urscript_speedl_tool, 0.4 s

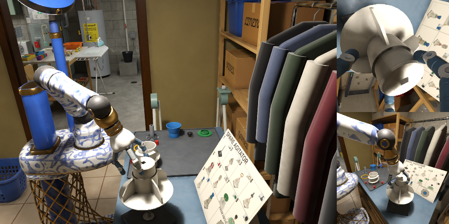R -128 546 808, 44 90 -2, 90 -44 -8, 93, tips 0 -67 146, 46 19 149, -44 17 149. Base. Camera 803, -2 39 92, 100 4 0

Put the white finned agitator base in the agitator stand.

speedl(in_tool([-0.003, -0.085, 0.177, 0.00, 0.00, 0.00]), a=5)
rq_move(115)
set_thumb([0.000, 0.000, 0.000])
set_index([0.000, 0.000, 0.000])
set_middle([0.000, 0.000, 0.000])
set_base([0.000, 0.000, 0.000])
